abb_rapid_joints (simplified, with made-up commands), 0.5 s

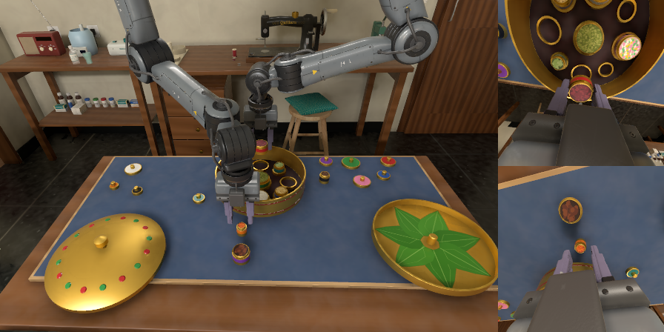R joints -3 -2 -46 82 22 -81 25, 303 16 71, 0 0 -100, -1 -100 0, 38. L joints 3 35 -92 114 -8 -80 99, 37 64 104, 0 0 -100, 0 -100 0, 45. Torso joints 622. Base. Camera 793 72 596, -80 -5 -60, -4 100 -3
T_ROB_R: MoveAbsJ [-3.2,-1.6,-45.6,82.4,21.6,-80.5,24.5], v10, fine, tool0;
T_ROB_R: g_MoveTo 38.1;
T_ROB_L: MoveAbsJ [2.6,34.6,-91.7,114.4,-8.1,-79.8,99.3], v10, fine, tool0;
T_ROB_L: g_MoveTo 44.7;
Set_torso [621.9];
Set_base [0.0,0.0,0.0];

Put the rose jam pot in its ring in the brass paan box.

T_ROB_R: MoveAbsJ [-3.2,-1.6,-45.5,82.4,21.5,-80.5,24.5], v10, fine, tool0;
T_ROB_L: MoveAbsJ [2.7,34.3,-92.2,113.8,-7.9,-79.3,99.5], v10, fine, tool0;
T_ROB_L: g_MoveTo 34.7;
Set_base [-0.1,0.1,0.0];
